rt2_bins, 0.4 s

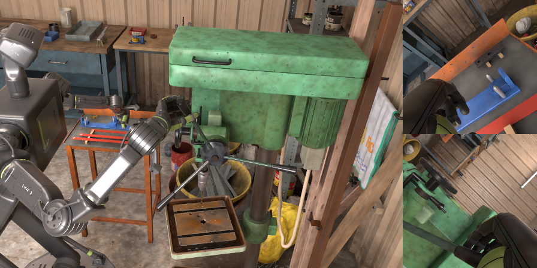R 589 -135 1323, 81 58 1, -57 80 -16, 25, tips 15 27 124, 21 68 125, 4 66 125, -12 66 122, -27 67 109. L 199 664 765, 0 0 -100, -3 -100 0, 15, tips 17 -26 107, 17 -68 108, 6 -44 74, -10 -40 66, -21 -39 60. Base. Camera 634 -1088 1864, -1 84 -54, 100 4 4

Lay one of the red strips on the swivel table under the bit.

0 128 128 128 128 128 128 220 127 132 128 128 124 128 128 123 128 128 123 128 128 123 128 128 128 128 128 128 128 216 128 128 128 128 128 128 128 128 128 128 128 128 128 128 128 128 128 128
